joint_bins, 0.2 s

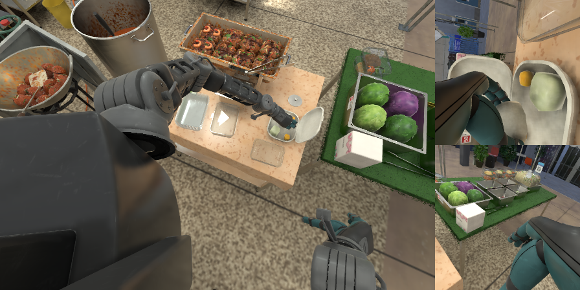R joints 51 27 -63 126 26 -95 84, 452 14 400, 4 29 -96, 100 -6 3, 96, tips 15 -12 123, 21 106 124, 4 106 125, -13 107 122. L joints 19 54 -50 67 136 -6 -132, 567 481 69, 55 39 -74, -58 81 0, 60, tips 16 -10 125, 22 -84 126, 4 -86 125, -13 -80 122. Torso joints 452. Base. Camera 165 56 890, 3 36 -93, 100 -9 0

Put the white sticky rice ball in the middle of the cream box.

128 128 128 128 128 128 128 255 128 128 128 128 128 128 128 128 128 128 128 128 121 113 147 113 124 118 115 120 128 128 128 128 128 128 128 128 128 128 128 128 128 128 128 128
